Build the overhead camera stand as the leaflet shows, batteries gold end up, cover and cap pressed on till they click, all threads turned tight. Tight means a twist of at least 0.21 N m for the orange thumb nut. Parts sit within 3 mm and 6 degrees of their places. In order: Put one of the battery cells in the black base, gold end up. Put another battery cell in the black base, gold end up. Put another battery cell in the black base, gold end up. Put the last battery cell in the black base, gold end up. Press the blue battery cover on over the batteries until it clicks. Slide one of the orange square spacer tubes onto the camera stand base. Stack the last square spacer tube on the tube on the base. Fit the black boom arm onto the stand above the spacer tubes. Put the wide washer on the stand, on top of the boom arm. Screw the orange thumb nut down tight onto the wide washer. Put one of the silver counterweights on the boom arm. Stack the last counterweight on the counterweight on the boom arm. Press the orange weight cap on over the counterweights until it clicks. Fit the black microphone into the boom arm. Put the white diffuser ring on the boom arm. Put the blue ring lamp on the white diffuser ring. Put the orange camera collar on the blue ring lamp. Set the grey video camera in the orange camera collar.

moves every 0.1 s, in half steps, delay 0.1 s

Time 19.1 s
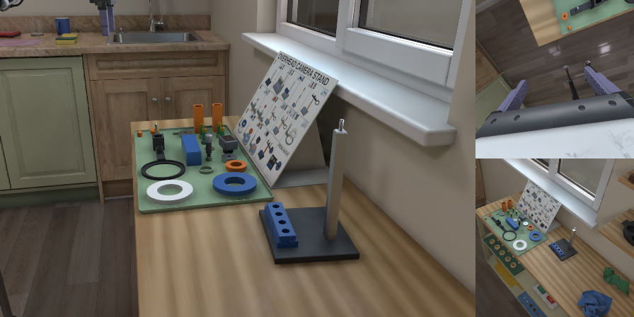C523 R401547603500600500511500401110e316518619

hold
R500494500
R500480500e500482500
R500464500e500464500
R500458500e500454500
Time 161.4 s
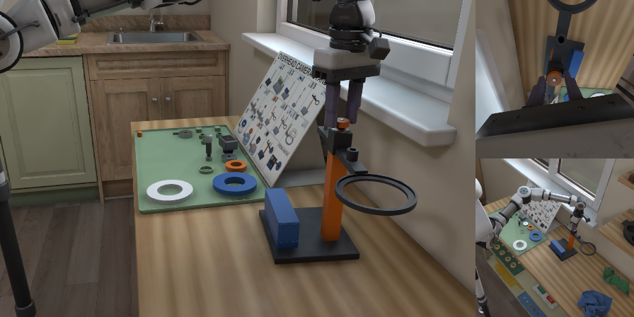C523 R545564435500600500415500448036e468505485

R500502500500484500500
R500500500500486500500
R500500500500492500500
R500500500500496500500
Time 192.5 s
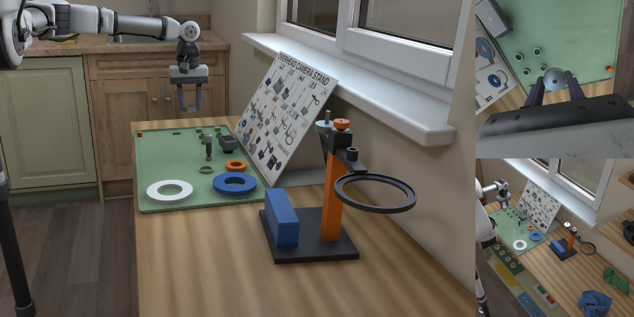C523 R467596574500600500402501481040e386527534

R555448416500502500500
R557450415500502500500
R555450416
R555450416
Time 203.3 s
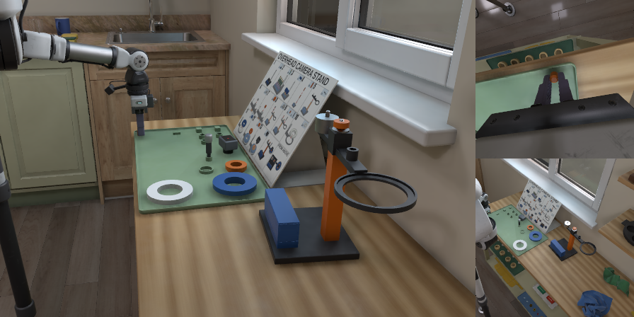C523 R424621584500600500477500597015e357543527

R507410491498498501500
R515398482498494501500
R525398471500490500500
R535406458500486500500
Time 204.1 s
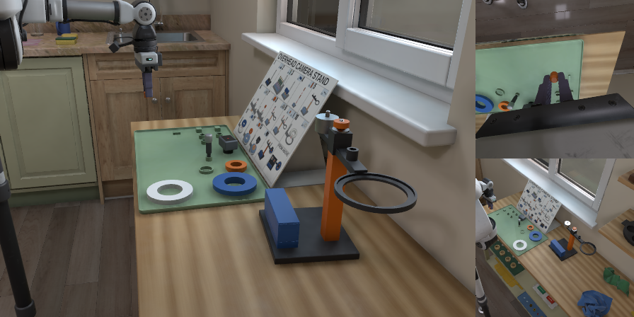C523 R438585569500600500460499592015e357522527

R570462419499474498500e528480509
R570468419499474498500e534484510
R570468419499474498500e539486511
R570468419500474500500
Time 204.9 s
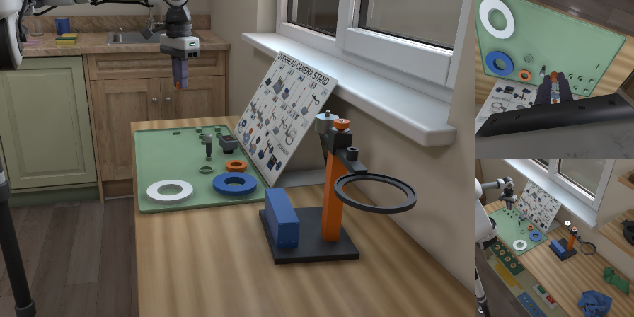C523 R464572538500600500432500573015e372514531

R570468419499474498500
R570468419499474498500
R570470419500474500500
R572468418500476500500
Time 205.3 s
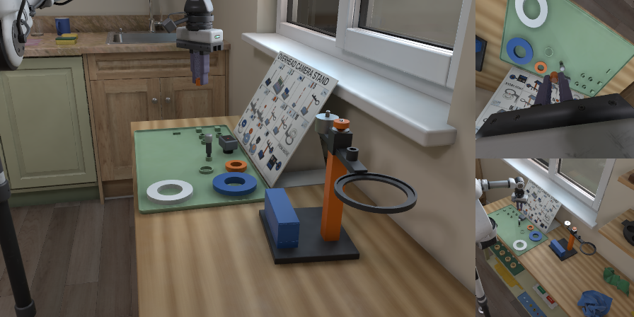C523 R480565519500600500418500558015e391507532

R572468418500474500500
R570468419499474498500
R570470419499474498500
R573470419500474500500
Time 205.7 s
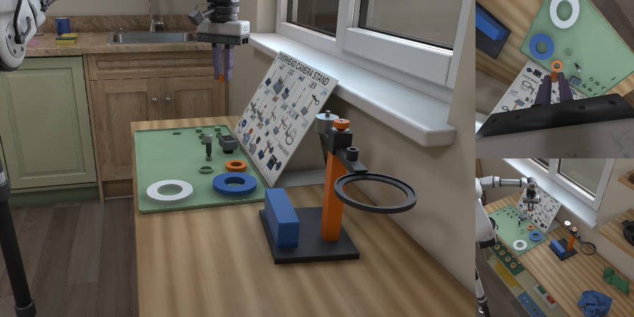C523 R493560505500600500410500544015e404502529

R575474418500474500500
R576476420500474500500e593500468
R576478420499474498500e593516468
R577482422500474500500e595514460
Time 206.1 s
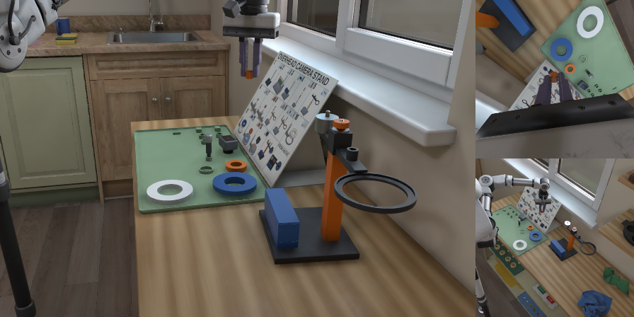C523 R510554486499600499403500525015e427500522

R579486422500476500500
R581488421502476499500
R581488421501474497500
R582490423501474497500
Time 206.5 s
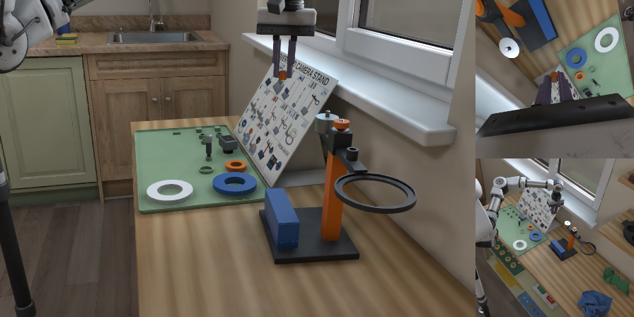C523 R527551470499600500400499507015e445499510

R582496426499474498500
R572510434500478500500
R559528446500482500500
R534542471
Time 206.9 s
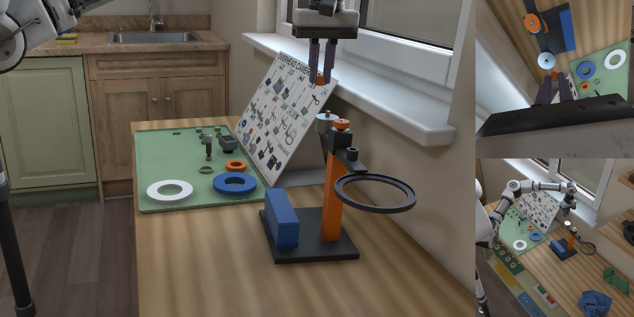C523 R541552457499600499400499491015e460501496

R513544490501496497500
R500530500
hold
hold
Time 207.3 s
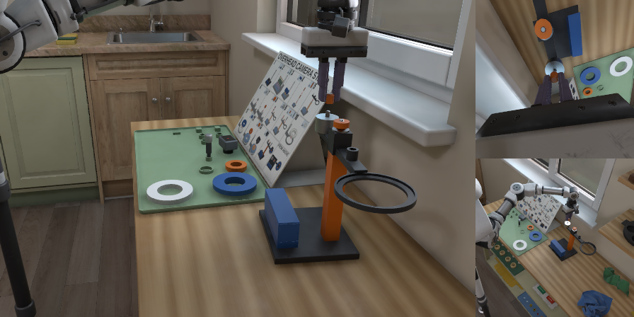C523 R543559456500600500401500489015e461504496

hold
R502510503501500502500
R500518504
R500522504
R499518503
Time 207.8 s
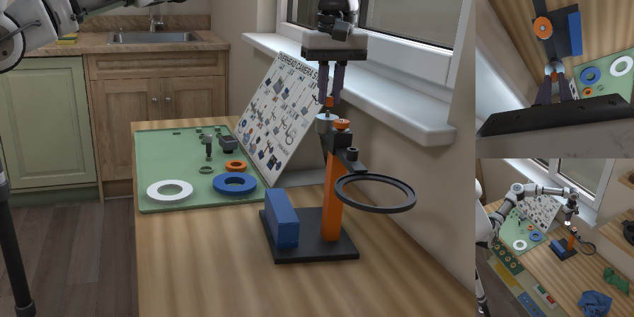C523 R543561456499600500401499490015e462505496

R500516500
R499516498
R500516500
R500516500
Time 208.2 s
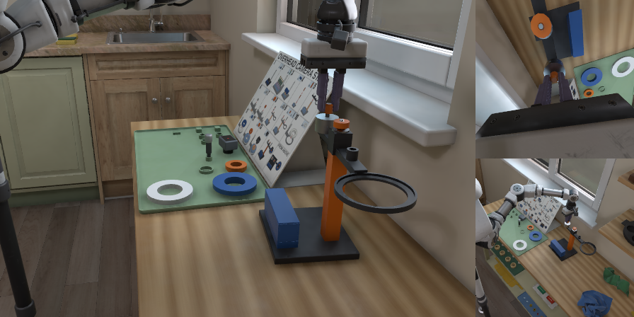C523 R543564456499600500401499490015e462506496

R500516500
R500518500
R500518500
R500514500
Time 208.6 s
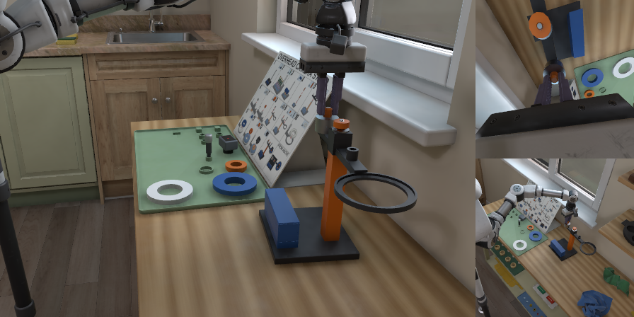C523 R543565456500600500401500489015e462507497

R500504500
R500496500
R500494500
hold
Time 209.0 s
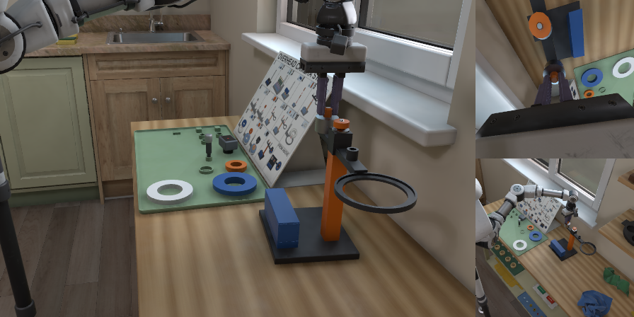C523 R543565456499600500401499489015e462507496

hold
R500494500500500500514
hold
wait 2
R500500500
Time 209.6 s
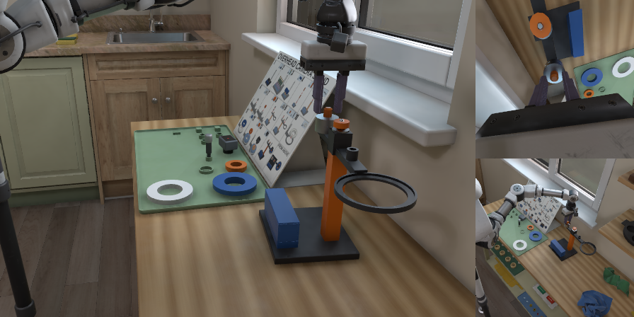C523 R543564456499600500401499489029e462506496

hold
R500490500
R500472500
R491462512500500500505
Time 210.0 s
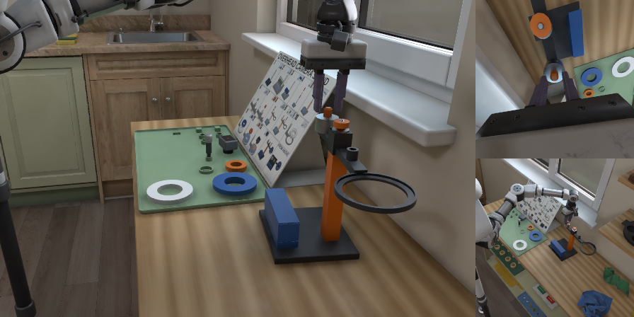C523 R543562456499600500401499489029e462505496

R476468538
R460486566
R447506583
R441522589
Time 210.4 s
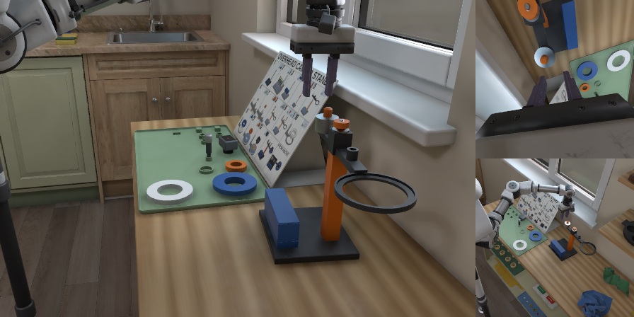C523 R537558465499600500401500489034e457503501

R439528590500498500500
R440532587
R439534585
R438536584e428518552
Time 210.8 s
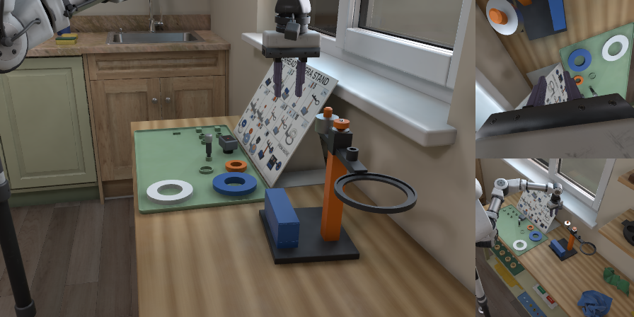C523 R523565485500600500401500489034e439504517

R438538584e428520547
R437540582e428522543
R436544580
R437546577
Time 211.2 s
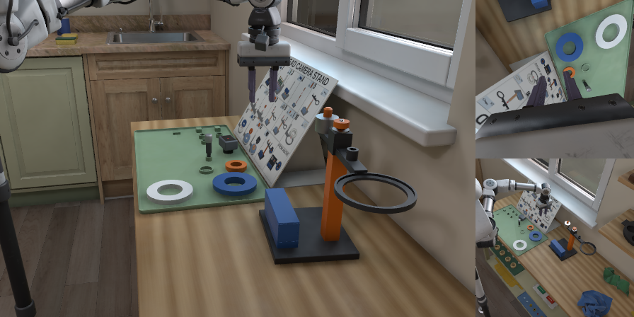C523 R511573501500600500401500489034e423508526

R437548577
R437550575498498501500
R437550575
R436552576
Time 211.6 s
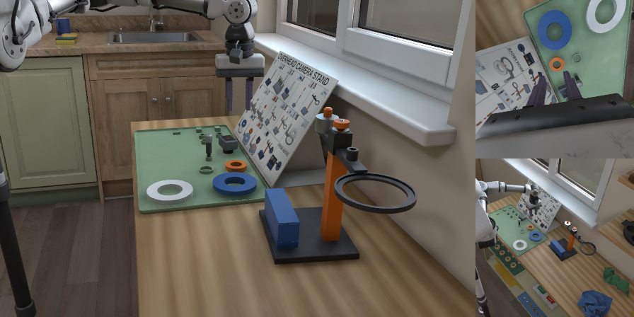C523 R499582515500600500401500488034e412511530

R436552576
R436550573
R441548570
R452548556
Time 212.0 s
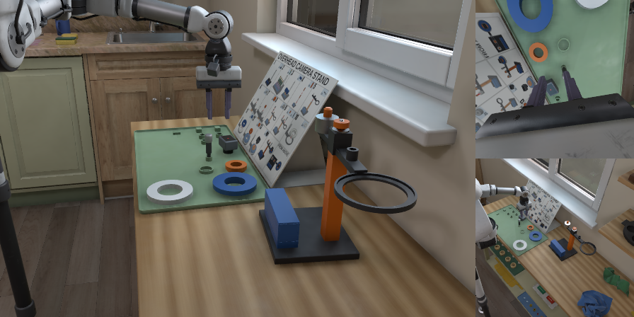C523 R485593532500600499401499488034e396517534

R470546536
R486536515
R496518505
hold
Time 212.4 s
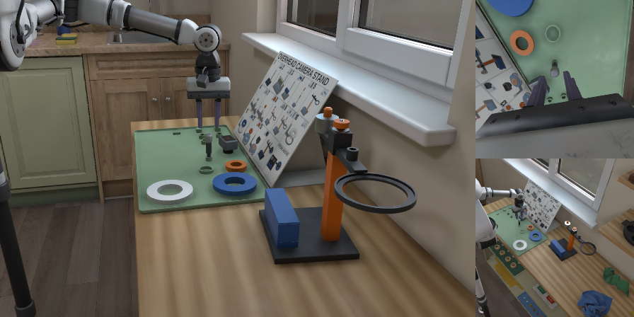C523 R481600537499600499401499488034e393521534

hold
R500512500502498499500
R501526502
R501538502
R501540502
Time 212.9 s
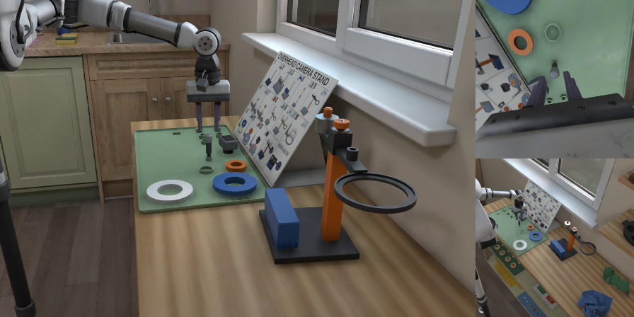C523 R481603537500600500401500487034e393522534

R500534500
R499526498
R500514500
hold
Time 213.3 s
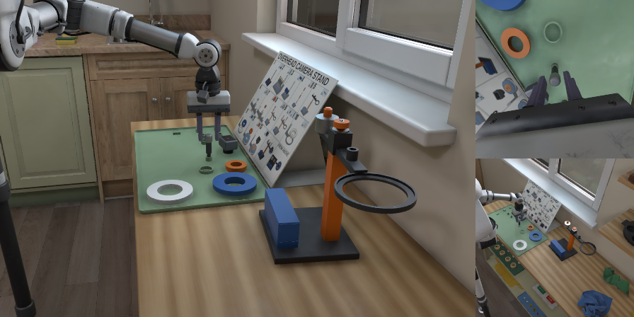C523 R481610537500600500401500487034e394526534

hold
R500500500500500500466
hold
hold
hold
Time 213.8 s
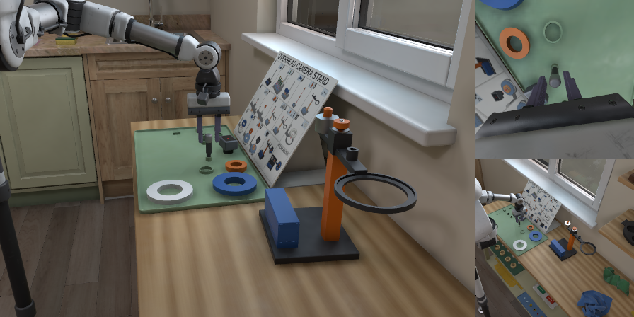C523 R481610537500600500401500487024e394526534

hold
hold
R500496500
R500480500
R500458500
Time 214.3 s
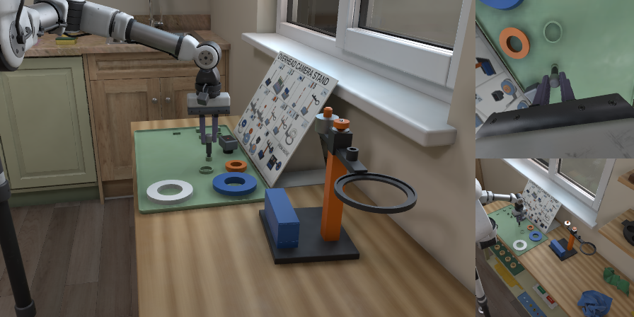C523 R481610537500600500401500487019e394526534

R501430497
R502410492e491460496
R507398484
R512396477
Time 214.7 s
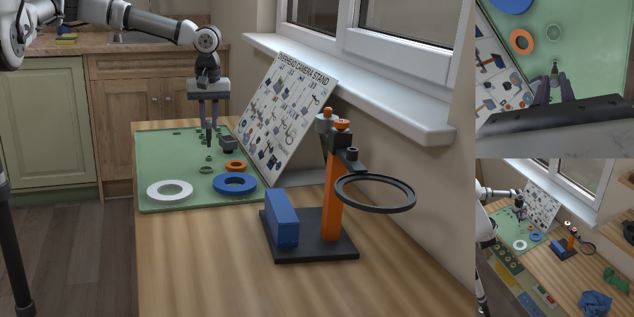C523 R481595536500600500401500487019e392517534

R519398465
R523402453
R530410440
R533420431
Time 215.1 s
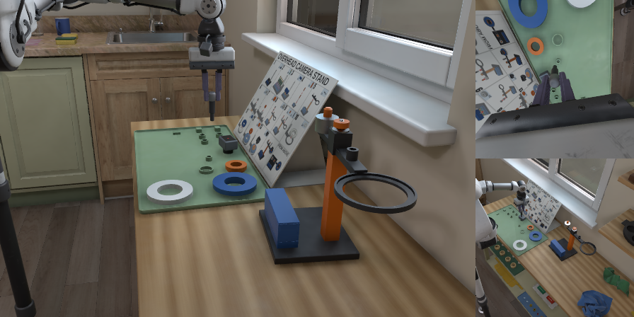C523 R485575528500600500401500487019e396506531

R537432422
R540442415
R545452411e556480485
R547460407e567508491
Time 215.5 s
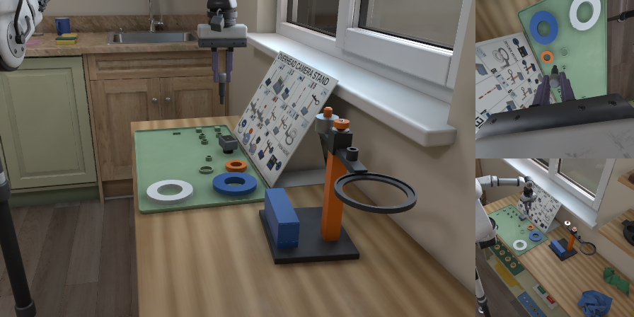C523 R493561512500600500401500487019e405499528

R548466404e570512489
R548468404
R548468404500502500500
R548470404
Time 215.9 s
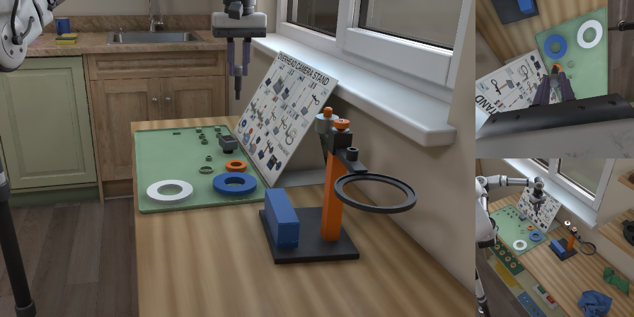C523 R501555495500600500401500487019e416500526

R549474403
R550476405e577488457
R552476404e583514460
R553478405e585520454
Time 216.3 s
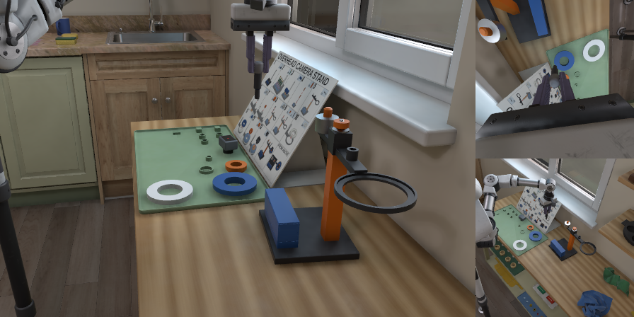C523 R513549473499600500401500488019e436497516

R555482404
R558486405
R558486405
R558488405499502498500
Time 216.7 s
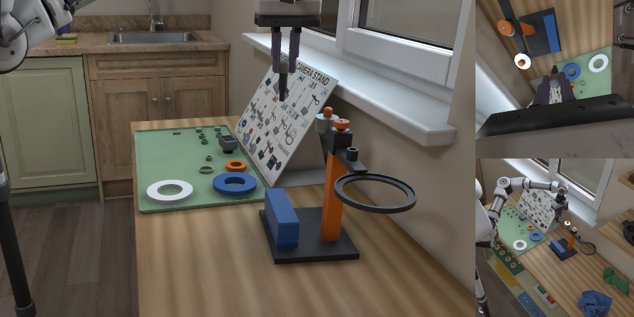C523 R524545454499600500401499488019e452498503

R560490406
R560494406
R560494406
R560496409
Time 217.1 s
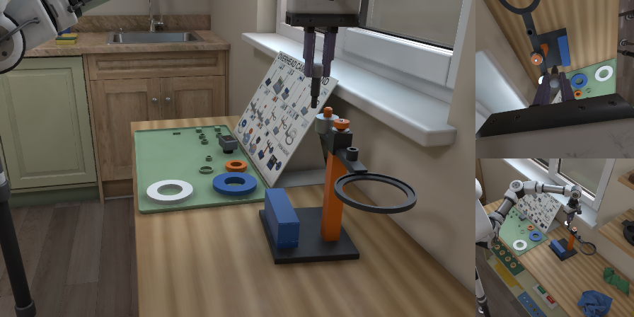C523 R535543437499600500401499489019e462498490

R554510419
R544526434
R526540461
R510544485
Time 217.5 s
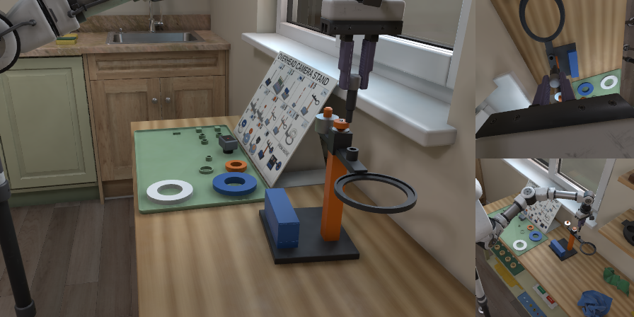C523 R546546419499600500401499489019e473501471

R501530502
hold
hold
R499500498
